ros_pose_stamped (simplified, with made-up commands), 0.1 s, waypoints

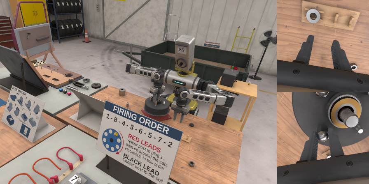R 354 -76 168, 0 0 -100, -93 36 0, 22. L 459 150 150, 0 -1 -100, 2 100 -1, 36. Base. Camera 1434 422 865, -75 -46 -47, -55 83 6
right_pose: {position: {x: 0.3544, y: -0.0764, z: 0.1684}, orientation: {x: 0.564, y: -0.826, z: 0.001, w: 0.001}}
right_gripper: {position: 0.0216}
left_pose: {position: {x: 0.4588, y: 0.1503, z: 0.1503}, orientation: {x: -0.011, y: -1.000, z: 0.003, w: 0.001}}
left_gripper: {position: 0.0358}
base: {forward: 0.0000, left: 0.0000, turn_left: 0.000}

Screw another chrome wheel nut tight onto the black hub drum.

right_pose: {position: {x: 0.3543, y: -0.0762, z: 0.1637}, orientation: {x: 0.540, y: -0.842, z: 0.002, w: 0.002}}
right_gripper: {position: 0.0005}
left_pose: {position: {x: 0.4589, y: 0.1508, z: 0.1512}, orientation: {x: -0.011, y: -1.000, z: 0.003, w: 0.001}}
base: {forward: -0.0002, left: -0.0001, turn_left: 0.000}
